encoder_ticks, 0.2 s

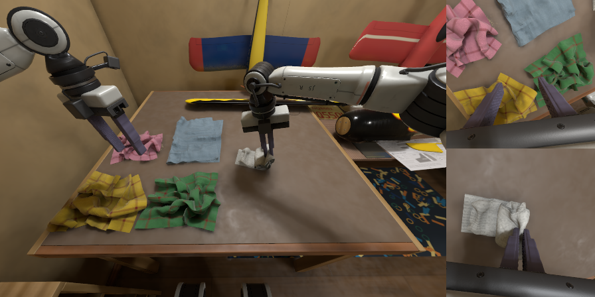R joints 100 19 -103 78 -85 98 67, 513 -160 844, -5 -28 -96, -16 -94 29, 7. L joints 96 56 -78 99 103 -102 30, 448 264 931, -4 -13 -99, -29 -95 14, 70. Torso joints 256. Base. Head 0 45. Camera 151 0 1227, 71 0 -71, 0 -100 0
3186,2268,874,2936,1076,3160,2806,7,3136,2684,1162,3178,3221,888,2385,70,256,0,0,2048,2050,2560

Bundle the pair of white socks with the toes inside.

3181,2150,849,2804,1079,3228,2809,7,3136,2685,1162,3178,3222,888,2384,70,256,0,0,2048,2051,2560
